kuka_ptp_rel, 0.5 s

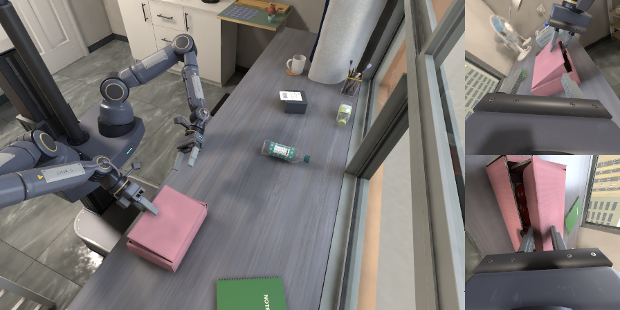R joints 39 47 55 136 -138 62 19, 476 -168 99, 76 0 -65, 65 0 76, 32. L joints 40 56 48 106 -140 -31 11, 496 15 159, 20 -95 -23, -75 1 -67, 80. Torso joints 476. Base. Camera 873 -464 891, -24 62 -75, 91 40 4

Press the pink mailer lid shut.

R: PTP_REL {A1 -1.86, A2 -7.16, A3 2.36, A4 -7.46, A5 31.38, A6 -9.61, A7 -19.69}
R: GRIP(54.6)
L: PTP_REL {A1 -0.01, A2 -0.10, A3 0.03, A4 0.02, A5 0.03, A6 -0.02, A7 0.07}
